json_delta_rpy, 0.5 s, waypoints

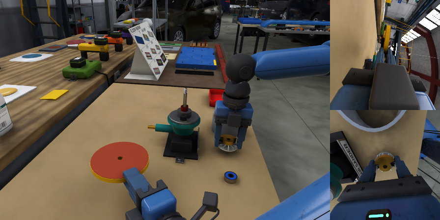R 377 -72 33, 0 0 -100, -97 -24 0, 55. L 523 230 95, 80 -59 0, 0 0 100, 10. Base. Camera 336 523 416, 34 -83 -44, -92 -39 1

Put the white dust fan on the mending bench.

{"right": {"position": {"x": -0.9, "y": -0.2, "z": -19.1}, "rotation": {"roll": -0.2, "pitch": 0.4, "yaw": 0.2}, "grip": 0.70}, "left": {"position": {"x": -0.2, "y": 0.0, "z": 0.5}, "rotation": {"roll": -0.1, "pitch": -0.1, "yaw": 0.0}, "grip": 0.00}, "base": {"forward": -0.4, "left": 0.3, "turn_left": 0.0}}
